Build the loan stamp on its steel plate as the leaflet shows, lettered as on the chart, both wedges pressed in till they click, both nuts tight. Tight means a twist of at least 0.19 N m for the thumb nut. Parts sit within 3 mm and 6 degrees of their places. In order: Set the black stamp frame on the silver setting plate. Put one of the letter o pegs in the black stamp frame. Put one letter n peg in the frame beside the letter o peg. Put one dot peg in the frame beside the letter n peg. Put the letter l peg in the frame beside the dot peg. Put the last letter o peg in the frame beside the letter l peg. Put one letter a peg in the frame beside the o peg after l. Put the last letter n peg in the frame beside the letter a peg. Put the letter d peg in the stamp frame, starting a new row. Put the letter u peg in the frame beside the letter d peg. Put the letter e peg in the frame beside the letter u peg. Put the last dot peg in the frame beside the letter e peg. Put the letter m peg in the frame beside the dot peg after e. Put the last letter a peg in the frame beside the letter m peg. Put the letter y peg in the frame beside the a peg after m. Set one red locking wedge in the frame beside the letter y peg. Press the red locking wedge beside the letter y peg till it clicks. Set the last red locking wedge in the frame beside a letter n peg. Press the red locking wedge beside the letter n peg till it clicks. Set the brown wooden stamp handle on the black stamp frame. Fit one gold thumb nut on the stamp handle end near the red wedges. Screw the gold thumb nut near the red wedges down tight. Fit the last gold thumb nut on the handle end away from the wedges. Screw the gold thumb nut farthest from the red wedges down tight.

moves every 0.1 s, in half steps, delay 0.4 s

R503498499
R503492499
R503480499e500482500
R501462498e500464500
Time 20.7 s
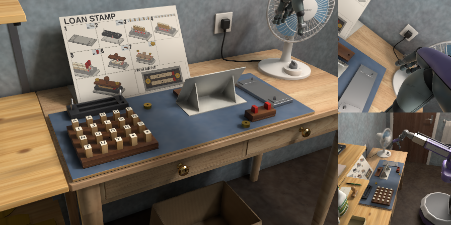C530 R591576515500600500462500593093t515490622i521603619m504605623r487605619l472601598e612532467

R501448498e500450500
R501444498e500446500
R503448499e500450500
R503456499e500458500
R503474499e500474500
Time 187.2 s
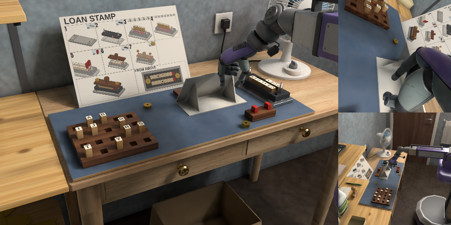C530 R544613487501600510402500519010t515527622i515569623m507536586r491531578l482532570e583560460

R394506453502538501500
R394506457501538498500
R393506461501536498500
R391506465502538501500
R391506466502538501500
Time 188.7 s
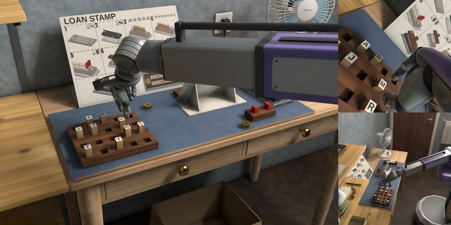C530 R468622460513599506456500590010t515527622i515569623m507536586r491531578l482532570e501567422

hold
R502496501
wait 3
R503508499
R503520499
R502526501
R502524501
R502514501
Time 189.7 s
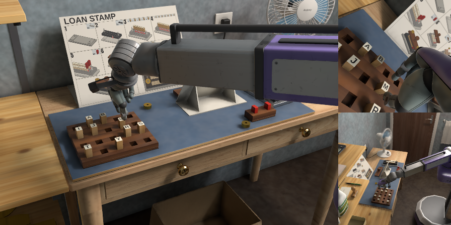C530 R467622460512599506457500590010t515527622i515569623m507536586r491531578l482532570e499569422

hold
hold
R501498498
hold
hold
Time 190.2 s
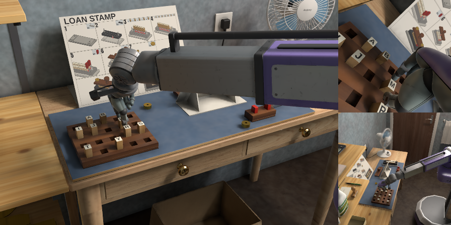C530 R467628460513599506457500590010t515527622i515569623m507536586r491531578l482532570e498573422

Rt500501500i500501500
Rt500505500i500498500
hold
Rt500504500
Rt500504500i500498500
Rt500504500i500498500
Rt500504500i500497500
Rt500504500i501496499
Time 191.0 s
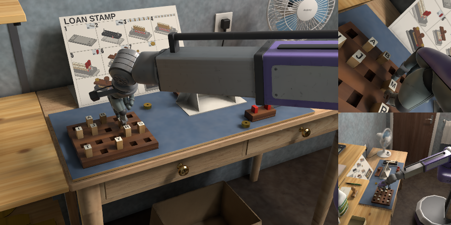C530 R467628460512599506457500590005t515531622i515567623m507536586r491531578l482532570e498573422

Rt500501499i500497499
Rt501506497i501493499m500499498r500499498l501500499
Rt502512495i502488498m500498496r501499496l502499496
Rt502513495i502487497m500498496
Ri502486497m500498496r500499496l502500496
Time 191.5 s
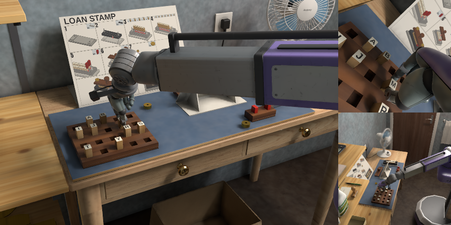C530 R467628460512599506457500590001t515535622i515565622m507536586r491531578l482532570e498573422

Rt501513496m500498496r500499496l502499496
Rm500499496r500499496l501499496
Rm500499496r500499496l501499496
Rt502515495i502489498m500499496r500499496l501500497
Rm500499496r500499496l500500497
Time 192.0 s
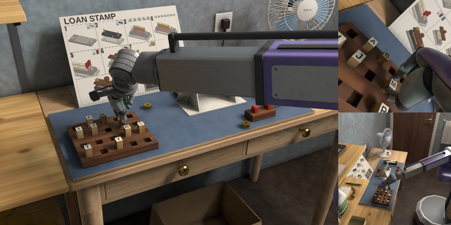C530 R467628460512599506457500590000t515535621i516563622m507534581r492530574l483531565e498573422

R502478501m500499496r500499496
R502442501i501489497m500500496r500499496l500500498
R514420514499492497500
R536424538499480497500
R556442564499468497500m500500498r500501497l500501499
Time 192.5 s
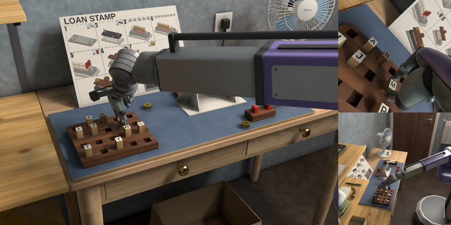C530 R467627460512599506457500590000t515534622i517562622m507532574r492528568l483530559e498572422

R571460581499462497500
R579474586500460496500
R584480586500462496500
R585482582498462495500
R588480581497462497500
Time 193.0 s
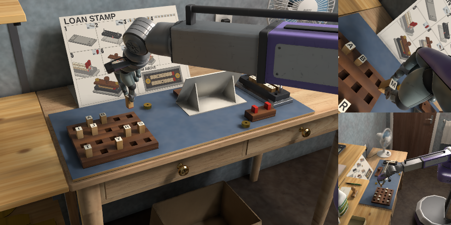C530 R474612469513599507443502582000t515536622i516563622m507532571r492528565l483531557e506560428

R591478578499462497500
R595478573500462496500
R597480570500462496500
R598484566500462496500
R603486565500462496500
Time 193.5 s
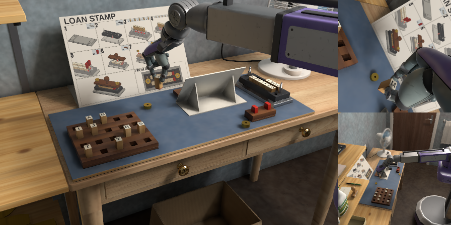C530 R495607490514599510420505559000t515536622i516564622m507532571r492529564l483531556e528555451

R604492562498462495500
R608496559498460495500
R610498553498460495500
R612498550500462496500
R611500545498462495500
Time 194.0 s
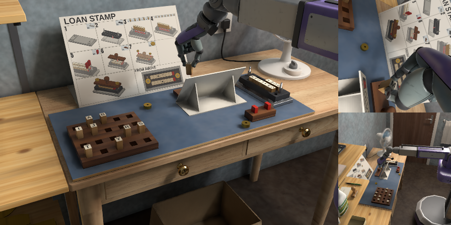C530 R519603507513598514405508530000t515536622i516564622m507532571r492529564l483531556e551551471

R613506541498462495500
R613512540498462495500
R613522535498462495500
R611530530498462495500
R611538525498462495500
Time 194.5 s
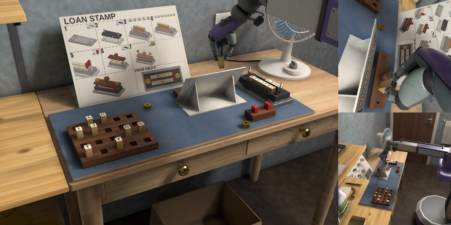C530 R546603520511598517401512496000t515536622i516564622m507532571r492529564l483531556e574550490

R609542523498462495500
R590544517498468495500
R558546511500478496500
R527536502500488496500
R509518499
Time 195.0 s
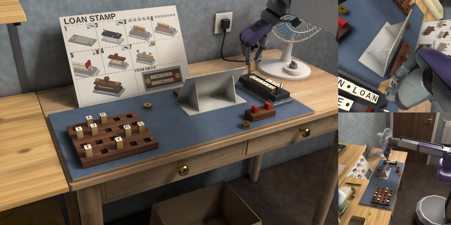C530 R574611528508598519408515464000t515536622i516564622m507532571r492529564l483531556e596555506

hold
hold
hold
hold
hold
